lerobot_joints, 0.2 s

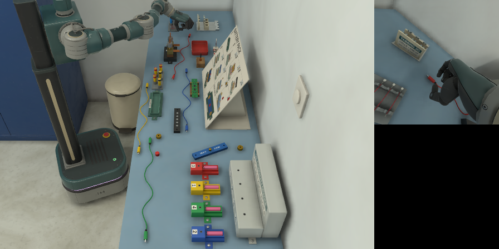R joints 85 -15 -92 45 -141 82 -91, 694 170 38, 18 -8 -98, 90 -38 19, 12, tips 18 28 107, 18 66 108, 6 43 75, -10 40 66, -22 39 60. Torso joints 566. Base. Camera -4 -1533 1040, 28 67 -69, 93 -38 1
{"j1.pos": 84.8, "j2.pos": -15.0, "j3.pos": -92.4, "j4.pos": 45.3, "j5.pos": -141.3, "j6.pos": 82.3, "j7.pos": -91.0, "grip.pos": 12, "thumb_x.pos": 17.7, "thumb_y.pos": 28.0, "thumb_z.pos": 106.7, "index_x.pos": 17.7, "index_y.pos": 66.3, "index_z.pos": 108.0, "middle_x.pos": 5.9, "middle_y.pos": 43.3, "middle_z.pos": 74.6, "ring_x.pos": -10.0, "ring_y.pos": 40.1, "ring_z.pos": 66.5, "little_x.pos": -21.6, "little_y.pos": 39.0, "little_z.pos": 60.0, "t1.pos": 566.3, "forward.pos": 0.0, "left.pos": 0.0, "turn_left.pos": 0.0}

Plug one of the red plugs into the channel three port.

{"j1.pos": 84.5, "j2.pos": -16.2, "j3.pos": -91.5, "j4.pos": 42.7, "j5.pos": -139.8, "j6.pos": 81.1, "j7.pos": -92.9, "grip.pos": 12, "thumb_x.pos": 17.7, "thumb_y.pos": 28.0, "thumb_z.pos": 106.7, "index_x.pos": 17.4, "index_y.pos": 66.9, "index_z.pos": 107.6, "middle_x.pos": 5.4, "middle_y.pos": 43.5, "middle_z.pos": 74.3, "ring_x.pos": -10.1, "ring_y.pos": 40.0, "ring_z.pos": 66.5, "little_x.pos": -21.0, "little_y.pos": 39.1, "little_z.pos": 60.5, "t1.pos": 566.3, "forward.pos": -0.1, "left.pos": 0.1, "turn_left.pos": 0.0}
